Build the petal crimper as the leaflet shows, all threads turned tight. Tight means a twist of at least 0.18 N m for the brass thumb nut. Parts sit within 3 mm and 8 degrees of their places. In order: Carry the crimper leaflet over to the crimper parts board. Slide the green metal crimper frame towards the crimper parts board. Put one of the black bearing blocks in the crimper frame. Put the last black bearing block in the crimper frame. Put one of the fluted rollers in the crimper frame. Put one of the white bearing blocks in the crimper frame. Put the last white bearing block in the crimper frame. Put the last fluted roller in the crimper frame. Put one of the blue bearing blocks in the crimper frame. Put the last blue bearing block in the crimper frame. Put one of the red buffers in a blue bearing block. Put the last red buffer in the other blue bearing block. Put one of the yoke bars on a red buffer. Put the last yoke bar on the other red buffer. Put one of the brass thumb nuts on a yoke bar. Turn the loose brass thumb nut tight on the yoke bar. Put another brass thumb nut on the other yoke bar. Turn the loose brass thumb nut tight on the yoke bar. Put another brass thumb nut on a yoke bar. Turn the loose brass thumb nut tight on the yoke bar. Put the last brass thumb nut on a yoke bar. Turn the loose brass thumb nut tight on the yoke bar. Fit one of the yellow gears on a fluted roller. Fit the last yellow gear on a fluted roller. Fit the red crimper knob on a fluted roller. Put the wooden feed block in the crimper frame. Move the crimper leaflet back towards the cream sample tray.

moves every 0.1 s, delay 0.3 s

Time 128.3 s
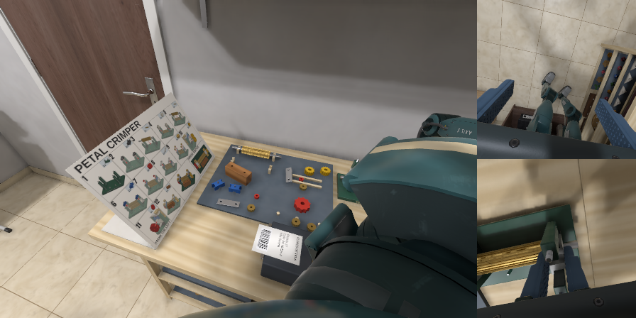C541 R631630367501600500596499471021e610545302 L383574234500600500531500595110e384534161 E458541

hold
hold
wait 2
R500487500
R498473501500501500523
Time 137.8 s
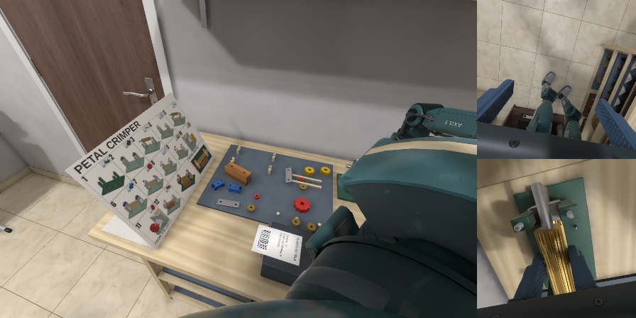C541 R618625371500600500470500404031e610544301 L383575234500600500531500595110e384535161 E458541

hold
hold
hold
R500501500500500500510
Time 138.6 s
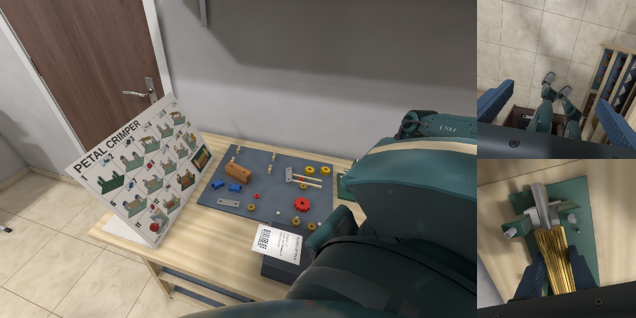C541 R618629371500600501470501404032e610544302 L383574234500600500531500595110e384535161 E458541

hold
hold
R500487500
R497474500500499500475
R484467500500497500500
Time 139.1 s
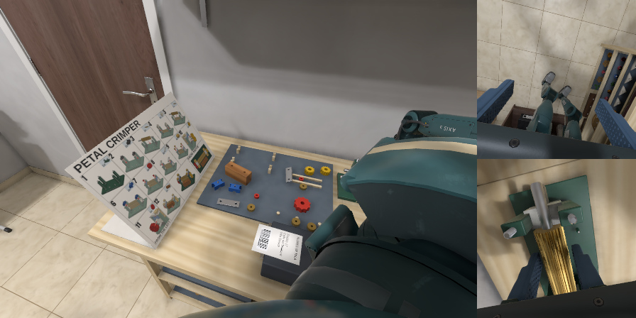C541 R618629371500600501470501404041e610544302 L383574234500600500531500595110e384535161 E458541

R468466501500494500500e504495491
R454474502499491500500e501497496
R446485502499490500500e498498505
R442497503500489500500e495498513
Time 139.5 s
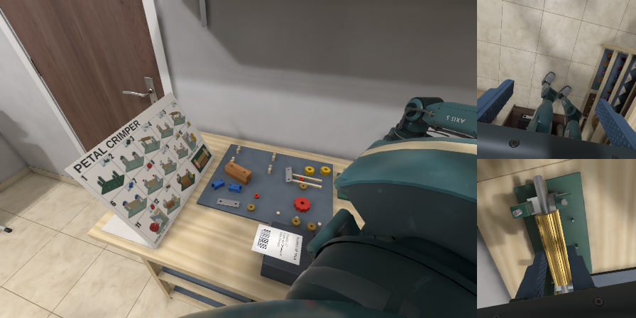C541 R613618371500600501474501404024e611541300 L383574234500600500531500595110e384535161 E458541

R441506502500488500500e493500516
R440510502500487500500e490501521
R441509503500488501500
R441509502499488501500
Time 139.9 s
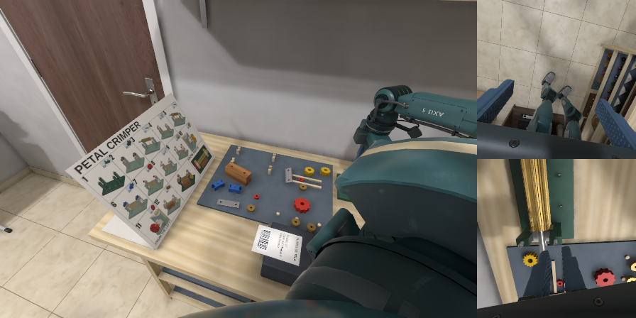C541 R593614372500600501486501401016e610541301 L383575234500600500531500595110e384535161 E458541

R441510502499488500500
R440510502500488500500
R440509502500488500500
R441509502500489500500
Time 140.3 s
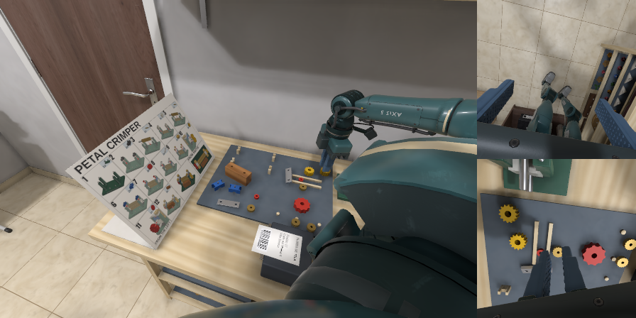C541 R564618373500600500507500400016e605541311 L383575234500600500531500595110e384535161 E458541

R441509503501489501500
R441509503500488501500
R441509502500488500500
R440509502500488500500e455501529
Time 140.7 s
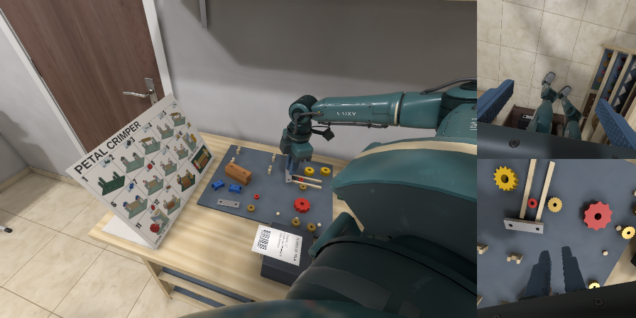C541 R538622373500600500525500403016e594541326 L383575234500600500531500595110e384535161 E458541

R441509502500488500500
R441508503501489500500
R442509501500489501500
R445509501500488501500
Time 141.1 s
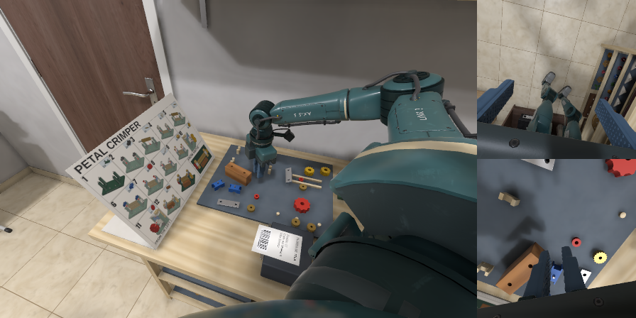C541 R513626374500600500542500409016e576543339 L383575234500600500531500595110e384535161 E458541

R452510501500489500500
R468513501500494500500
R483514501
R494509501501499501500
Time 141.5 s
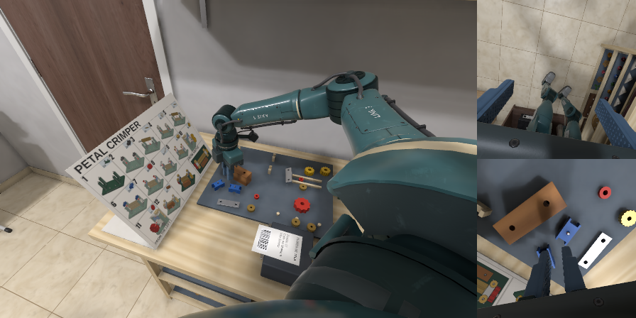C541 R489630375500600500557500418016e554546346 L383575234500600500531500595110e384535161 E458541

hold
R501500500
hold
R501501501500501500500
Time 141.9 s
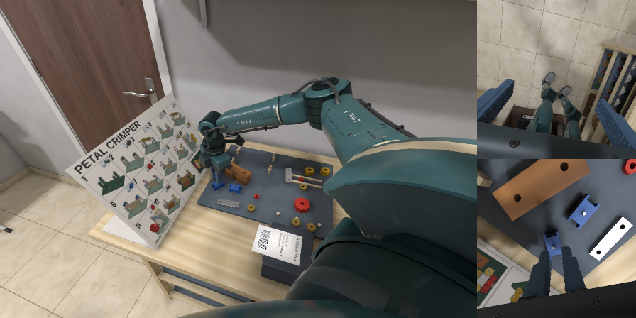C541 R482635375500600500560500420016e544549347 L383575234500600500531500595110e384535161 E458541

R501505502
R501510504499501499500
R500512503
R500510501
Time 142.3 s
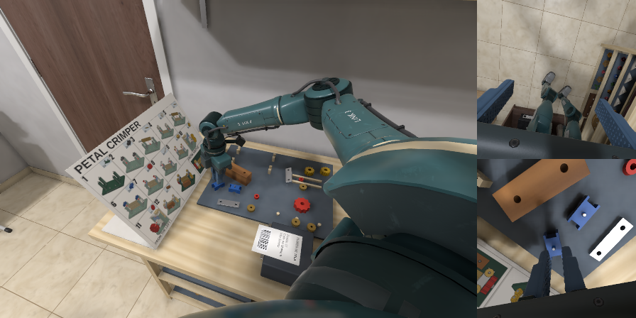C541 R482635376500600500560500420016e545549347 L383575234500600500531500595110e384535161 E458541

R500506500
hold
hold
R500500500500500500484
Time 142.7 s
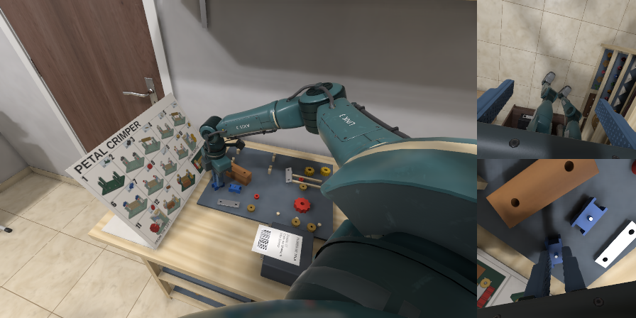C541 R482640376501600499559499419016e543551347 L383575234500600500531500595110e384535161 E458541

hold
hold
hold
hold
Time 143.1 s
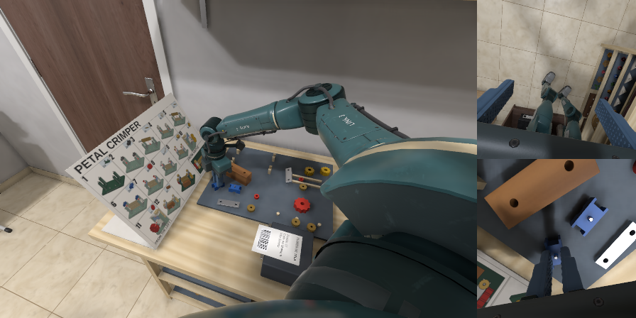C541 R482640376501600500559499419013e542552347 L383575234500600500531500595110e384535161 E458541

hold
R501487500
R505473500
R520465501500497500500
R537466500500494500500
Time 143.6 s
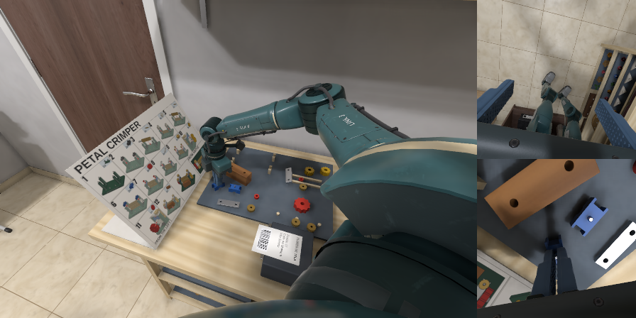C541 R482640376501600500559499419005e542552347 L383575234500600500531500595110e384535161 E458541

R550473500500492500500
R557482500500491500500
R559487500500490500500
R560490500500490499500
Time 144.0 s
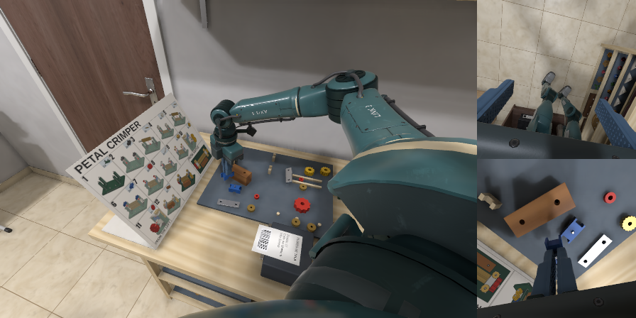C541 R493625377500600500564500423005e554545347 L383575234500600500531500595110e384535161 E458541

R561490501499490499500
R560490501499491500500
R560490500500491500500
R561491499500490500500
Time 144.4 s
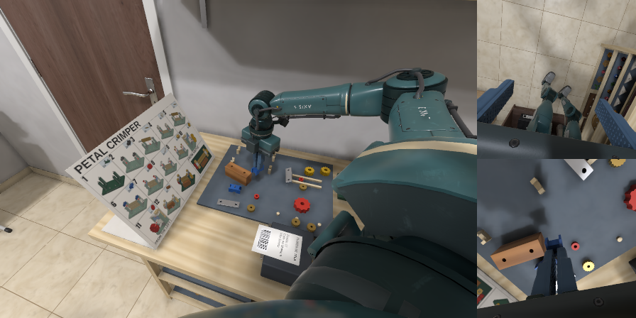C541 R519620377501600500574500433005e576542339 L383575234500600500531500595110e384535161 E458541

R560491500500490500500
R560491500500490499500
R561490500500490499500e524503470 Le499500500
R561490500500491500500
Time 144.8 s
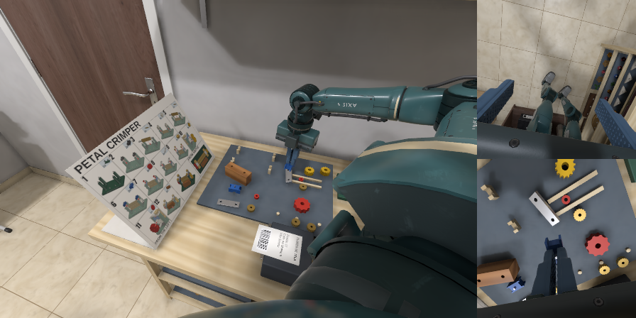C541 R545615377500600500583500445005e593541326 L383575234500600500531500595110e384535161 E458541

R560491500500491500500
R559491500500490499500
R556491500500490499500
R550493500500492500500
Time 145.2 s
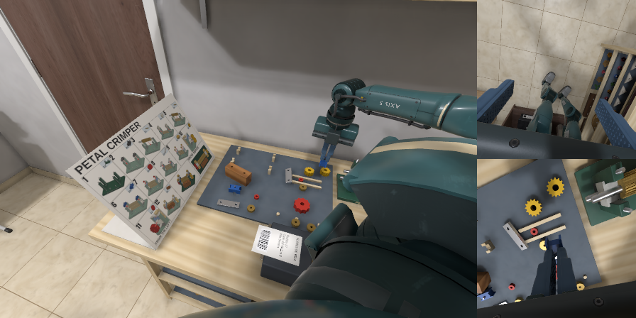C541 R568612377500600500589500455005e604542313 L383575234500600500531500595110e384535161 E458541

R535501500501494500500e504503492
R519509500e502503496
R507508501e500502500
hold
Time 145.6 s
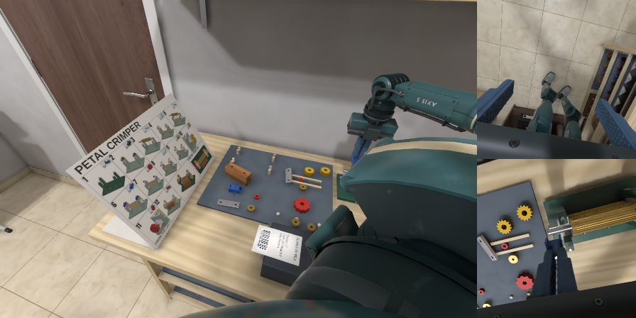C541 R594608377500600500595500468005e608542305 L383575234500600500531500595110e384535161 E458541

hold
hold
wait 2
R499500500
hold
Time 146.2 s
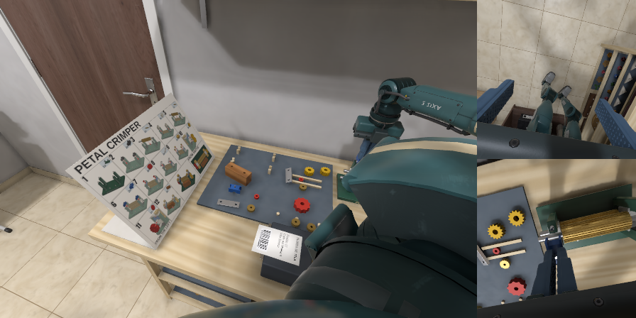C541 R597611377500600500595500470005e609543304 L383575234500600500531500595110e384535161 E458541

R499500500
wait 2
R501507501499499500500
R502514503498499500500
R502514503
R501510501
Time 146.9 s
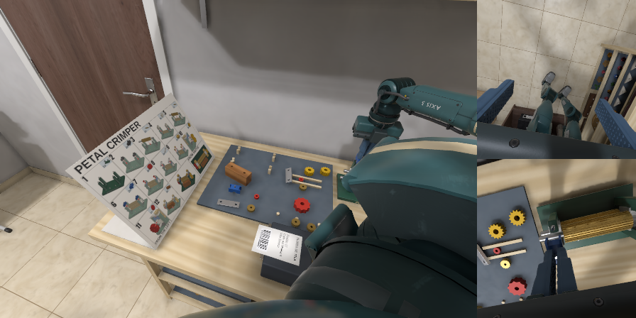C541 R597611377500600500595500470005e609543304 L383575234500600500531500595110e384535161 E458541

R500509499
R499509499
R499512500
R500514501
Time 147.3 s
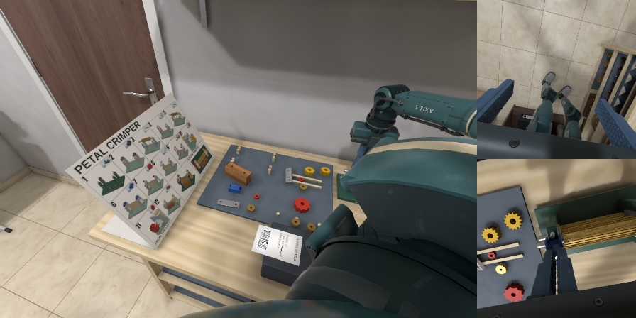C541 R597616378500600499596499471005e608543307 L383575234500600500531500595110e384535161 E458541

R500512501
R500508500
R500504500
hold
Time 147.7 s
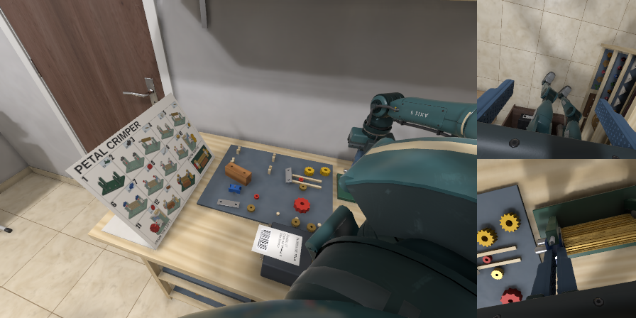C541 R597622378500600498596499471005e607543308 L383575234500600500531500595110e384535161 E458541

hold
R500501500500500500510
hold
hold
hold
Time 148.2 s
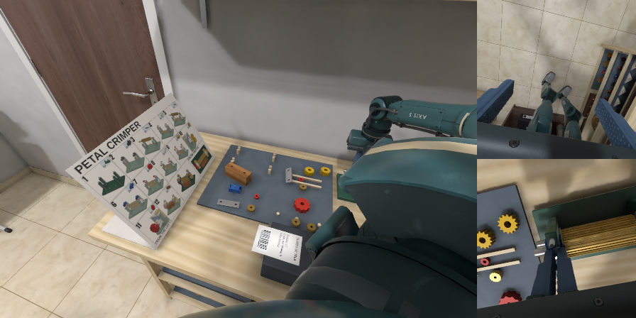C541 R597623378500600499596499471005e607543309 L383575234500600500531500595110e384535161 E458541

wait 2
R500487500
R497474500500499500500e504503492
R481475499500493500500
R464484498500486500500
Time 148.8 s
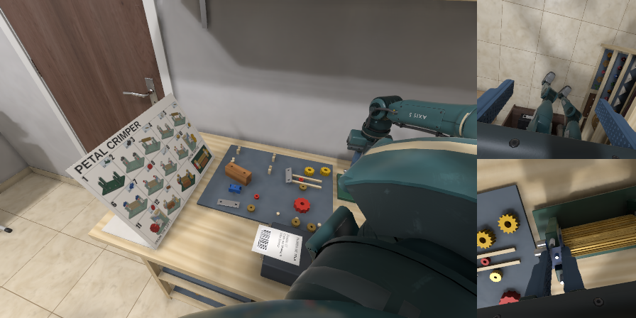C541 R597623378500600499596499471015e607543309 L383575234500600500531500595110e384535161 E458541

R451497498499478500500
R444506498500472500500
R441511498500470500500
R439511497500471500500
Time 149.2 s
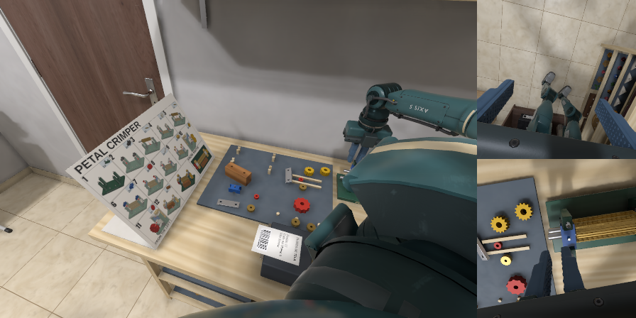C541 R589614378501600499598499481015e607543307 L383575234500600500531500595110e384535161 E458541

R438511497500471500500
R438512497500471500500
R438512497500471501500
R437511497500471501500
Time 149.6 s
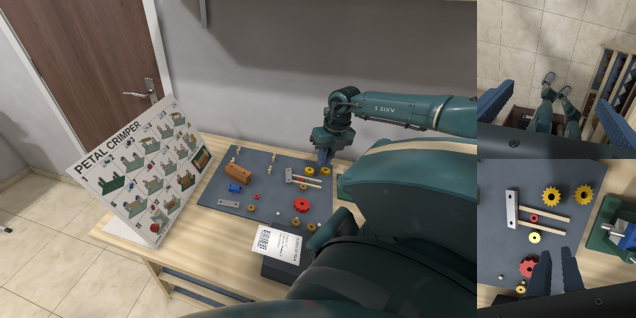C541 R564617376501600499597499524015e602542316 L383575234500600500531500595110e384535161 E458541

R437510497500472500500
R438511498500472500500e460499531
R438511498500471501500
R440510498501471501500
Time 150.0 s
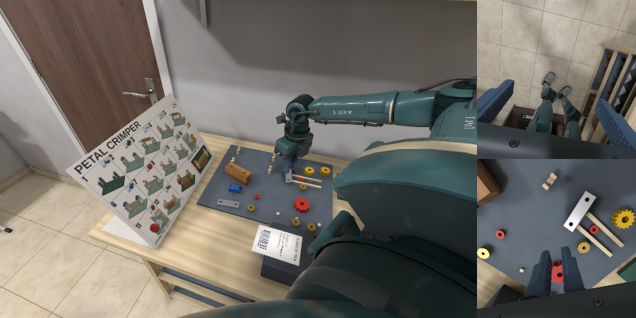C541 R537623375501600499578499563015e590542329 L383575234500600500531500595110e384535161 E458541

R446512496500475500500
R455513497500480500500
R471516498500487501500
R487518500500494501500
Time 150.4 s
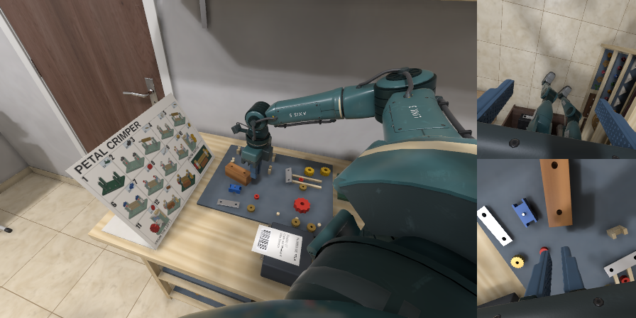C541 R511627373501600500544500590015e571542341 L383575234500600500531500595110e384535161 E458541

R496513500
hold
hold
hold
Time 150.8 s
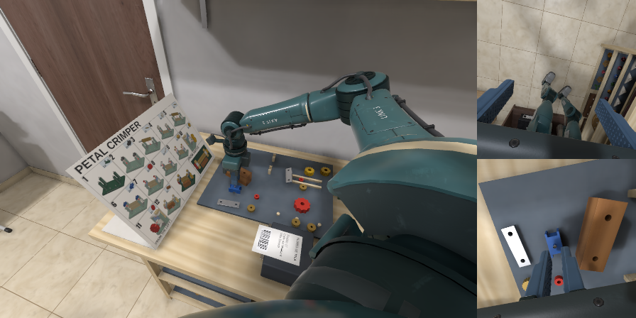C541 R497634373501600500524500597015e558546345 L383575234500600500531500595110e384535161 E458541

hold
hold
R501500500
hold
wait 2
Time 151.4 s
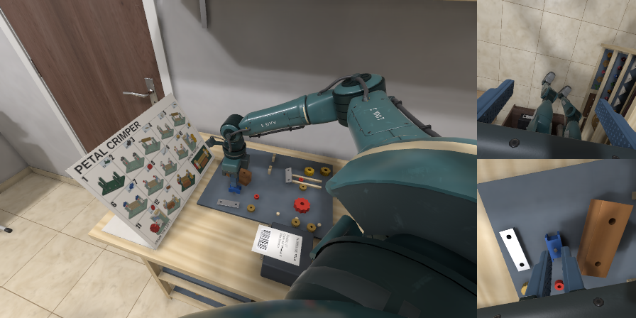C541 R497635373501600500524500597015e558546346 L383575234500600500531500595110e384535161 E458541

R500505500500499500500
R500509499
R500511499
R500510499
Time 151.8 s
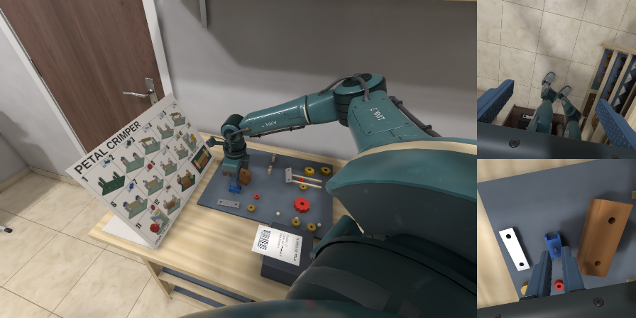C541 R497636373501600500524500597015e558546345 L383575234500600500531500595110e384535161 E458541

hold
hold
R500500500
R500500500500500500486
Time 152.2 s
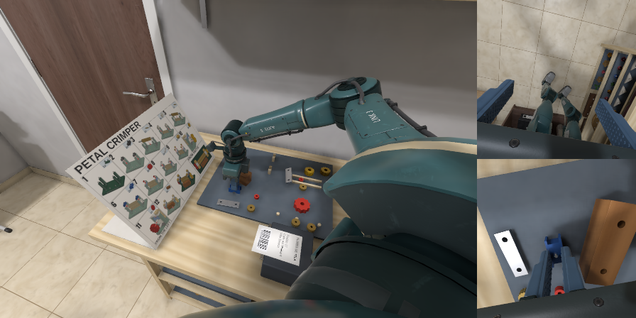C541 R497640372501600500523500597015e557548346 L383575234500600500531500595110e384535161 E458541

hold
hold
hold
hold
hold
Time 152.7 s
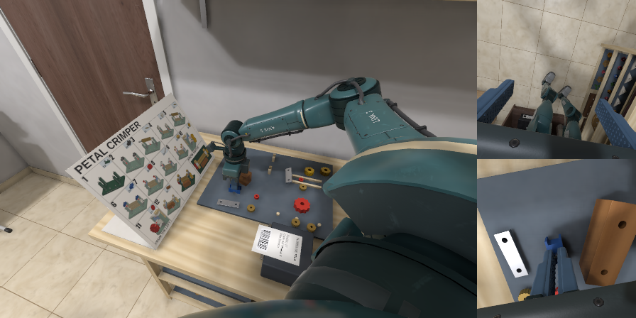C541 R497640372501600500523500597006e557548346 L383575234500600500531500595110e384535161 E458541

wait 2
R501486500
R505471500500501500500
R518462500500505500500
R534462499500510500500
R549471498500517500500
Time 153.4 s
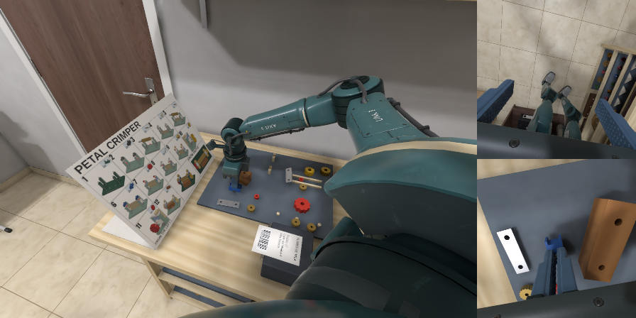C541 R497636372500600500523500597005e558547345 L383575234500600500531500595110e384535161 E458541

R558481498500522500500
R563487498499523500500
R563489498499522500500
R563489497500522499500
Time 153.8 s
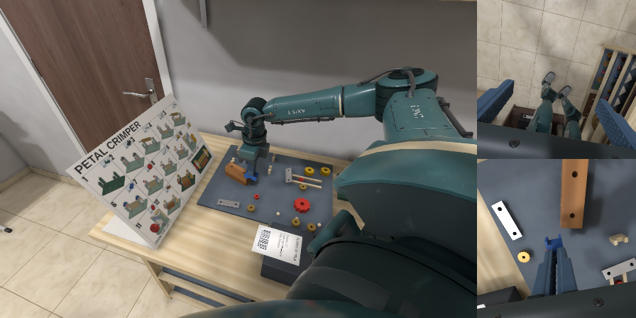C541 R514622372500600501542499591005e574542340 L383575234500600500531500595110e384535161 E458541

R563489497500522499500
R564489497499522500500e532505461
R563489497499522500500e528507462 Le500498500
R563489498500522500500
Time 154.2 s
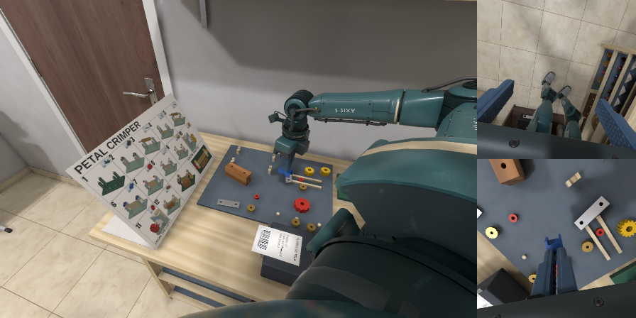C541 R541617371500600500570499572005e594541326 L383575234500600500531500595110e384535161 E458541

R563489498500522499500
R563490497500522499500
R563490497500522500500e512503473
R564493498500522500500e509504477
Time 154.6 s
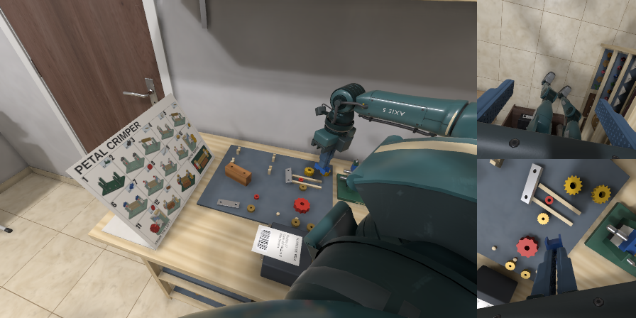C541 R568612370500600500589500545005e606543309 L383575234500600500531500595110e384535161 E458541

R563495498500522499500e506503483
R563497498500522499500e504501488
R563499497500522500500e502502494
R560501497500522500500e501500499
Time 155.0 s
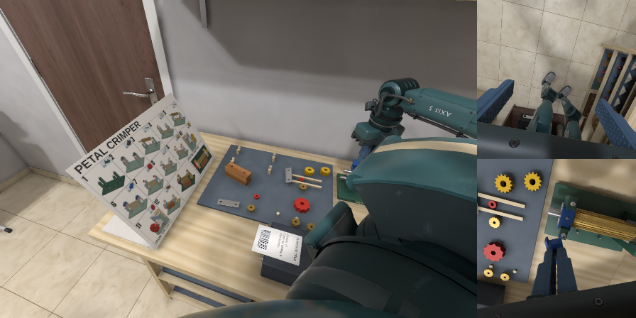C541 R595608369500600500599500513005e612544297 L383575234500600500531500595110e384535161 E458541

R554502498500520499500e499500503
R538506499500514499500
R521509500500507499500
R509508501
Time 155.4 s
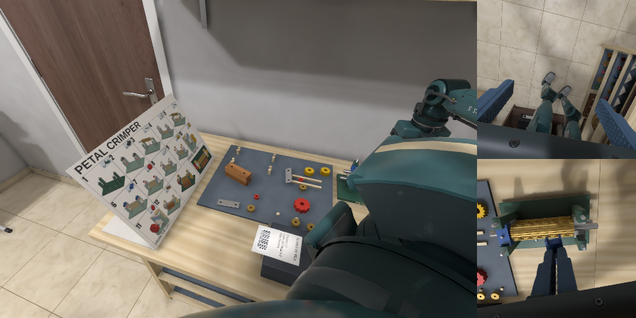C541 R619608368499600499599500484005e613545294 L383575234500600500531500595110e384535161 E458541

hold
hold
hold
R500507499
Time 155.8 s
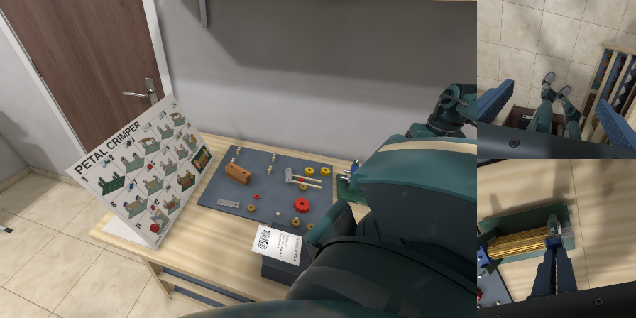C541 R631611368501600499596499471005e612546296 L383575234500600500531500595110e384535161 E458541

R499514497
R499514498
R500510500
R500508500
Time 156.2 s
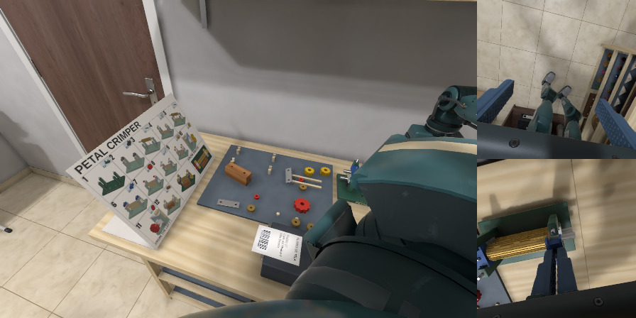C541 R630613368501600499596499471005e612546296 L383575234500600500531500595110e384535161 E458541

R500509500
R501512500
R501514500
R500512500
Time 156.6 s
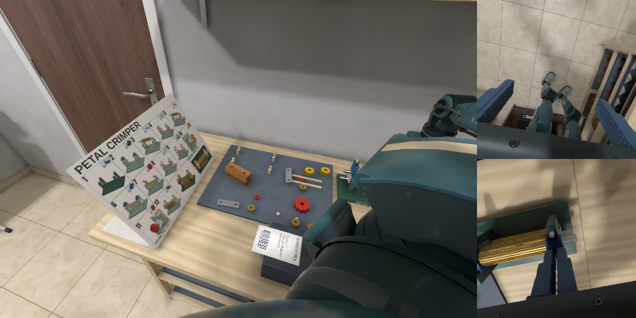C541 R630617367501600499596499471005e612547296 L383575234500600500531500595110e384535161 E458541

R500508500501500500500e500506499
R500504500
hold
hold
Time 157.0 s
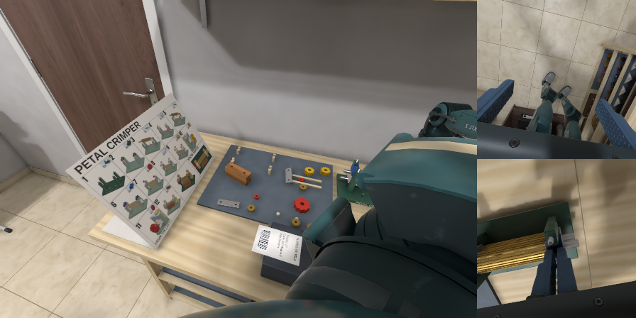C541 R630623367501600499596499471005e611548297 L383575234500600500531500595110e384535161 E458541

hold
R501501500500500500510
hold
R500501500
hold
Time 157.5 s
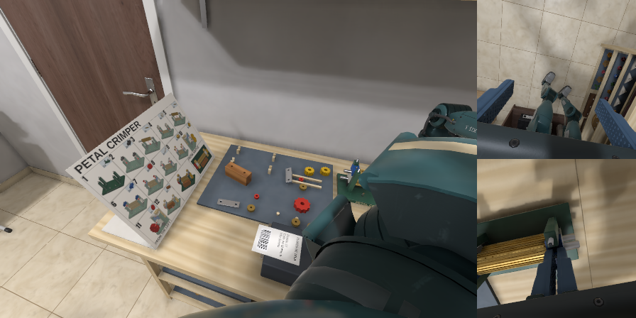C541 R630623367501600500596499471005e611549297 L383575234500600500531500595110e384535161 E458541

hold
hold
R500487499
R496475499500500500520
R478474500
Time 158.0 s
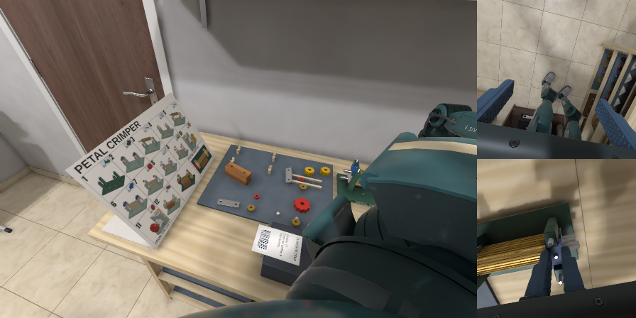C541 R631623367501600500596499471015e611549297 L383575234500600500531500595110e384535161 E458541

R457481500499499500500e503496491
R445490500499498500500e502498493
R440497500500498501500e500500500
R439501499500498501500e499501503
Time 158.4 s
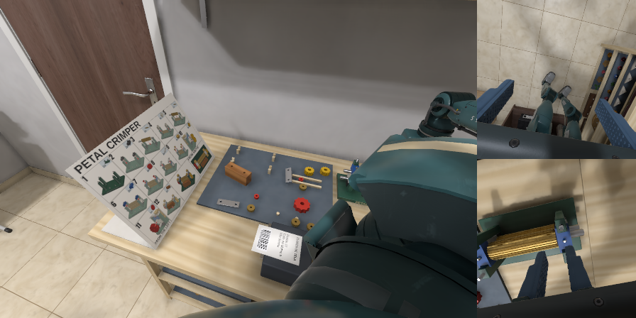C541 R624614367501600500596499471030e613546294 L383575234500600500531500595110e384535161 E458541

R438503500500498501500
R439506500499498500500
R439509500500498500500
R440515499500498501500e490498525
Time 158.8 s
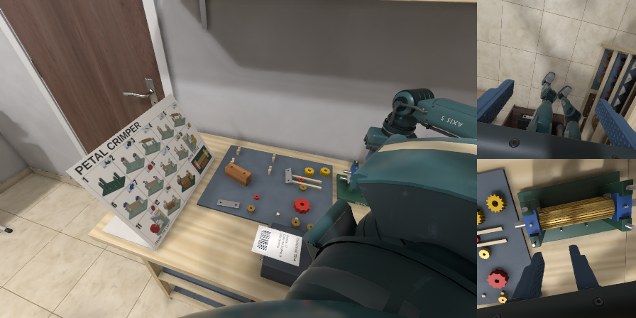C541 R598613367501600500597500474035e613546293 L383575234500600500531500595110e384534161 E458541

R440517499500498501500e487501528
R441518499
R441518500500498501500
R441519499
